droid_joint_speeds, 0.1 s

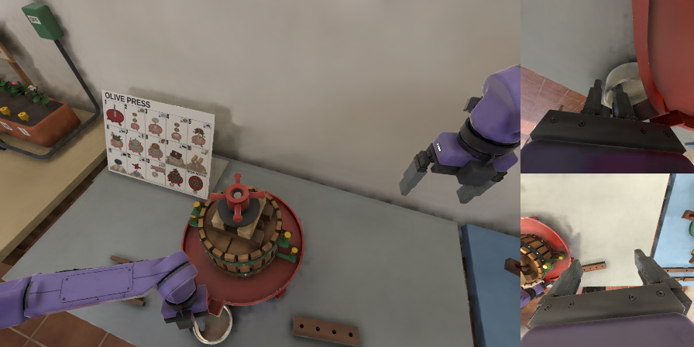R joints 142 80 56 124 62 124 10, 390 -327 366, 1 -1 -100, -18 -98 1, 94. L joints 40 60 93 132 33 94 55, 212 161 37, -30 -6 -95, 17 -98 1, 23. Torso joints 795. Base. Head 0 52. Camera 125 0 754, 62 0 -79, 0 -100 0

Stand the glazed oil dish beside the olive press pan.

[0.01, 0.01, 0.00, 0.01, -0.01, 0.01, 0.00, 0.00, 0.07, 0.14, 0.01, 0.24, 0.03, 0.09, 0.04, 0.76, 0.000, 0.000, 0.000, 0.00, 0.00, 0.00]
